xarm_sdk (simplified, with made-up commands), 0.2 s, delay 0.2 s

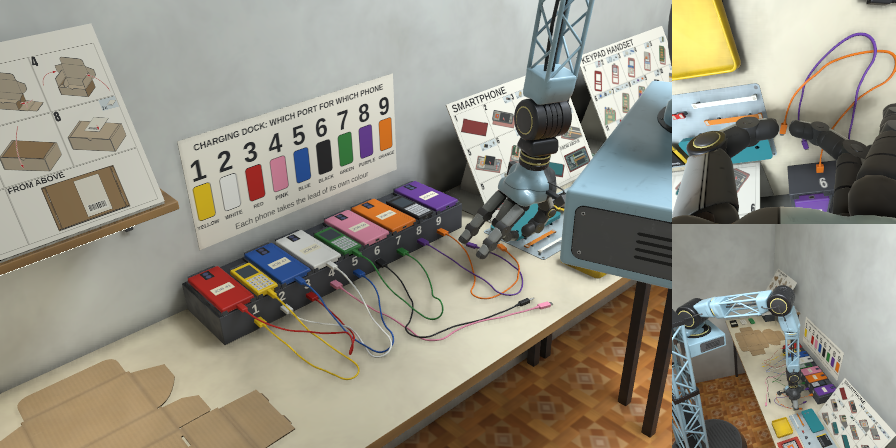R 445 -441 57, 12 -1 -99, 49 87 5, 12, tips 0 -19 158, 30 124 157, 0 16 160, -30 125 156. Base. Camera 17 808 822, 52 -71 -48, -83 -55 -8
arm.set_servo_cartesian([445.1, -441.5, 56.7, 177.2, 6.1, 150.2])
arm.set_gripper_position(65)
arm.move_thumb(0.0, -18.5, 158.0)
arm.move_index(30.3, 124.4, 157.0)
arm.move_middle(0.0, 16.5, 160.3)
arm.move_ring(-30.3, 125.1, 156.5)
base.move(0.0, 0.0, 0.0)

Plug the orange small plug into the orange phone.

arm.set_servo_cartesian([460.5, -444.2, 54.8, 177.5, 6.5, 129.0])
arm.set_gripper_position(153)
arm.move_thumb(0.0, -26.6, 158.0)
arm.move_index(30.3, 124.5, 156.9)
arm.move_middle(0.0, 24.6, 160.3)
arm.move_ring(-30.3, 125.5, 156.1)
base.move(0.1, 0.0, 0.0)
